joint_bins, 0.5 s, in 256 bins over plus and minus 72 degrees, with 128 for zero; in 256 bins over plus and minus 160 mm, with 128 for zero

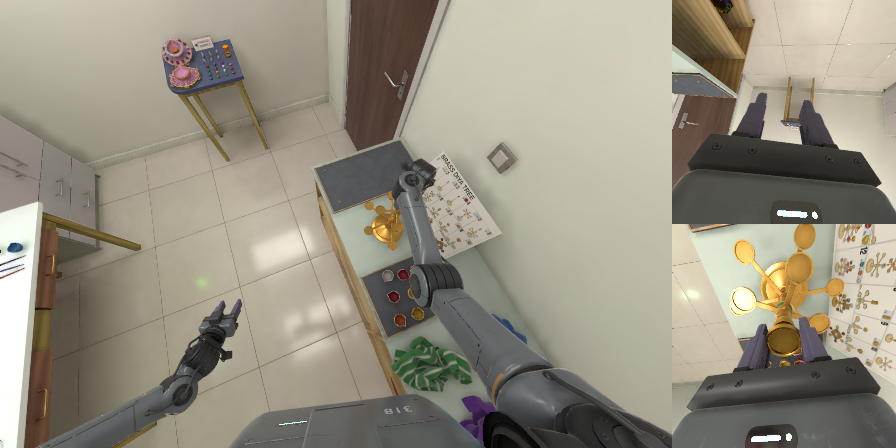R joints 33 -2 4 55 47 -86 112, 582 -305 286, 0 0 -100, 32 -95 0, 42. L joints -17 68 -63 110 38 -28 58, 273 361 240, 67 0 -74, 0 100 0, 47. Torso joints 771. Base. Head -6 69. Camera 216 -6 1078, 36 -4 -93, -10 -99 0

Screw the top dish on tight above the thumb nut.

132 126 131 123 139 132 151 92 128 128 128 128 128 128 128 128 128 128 128 128 128 128
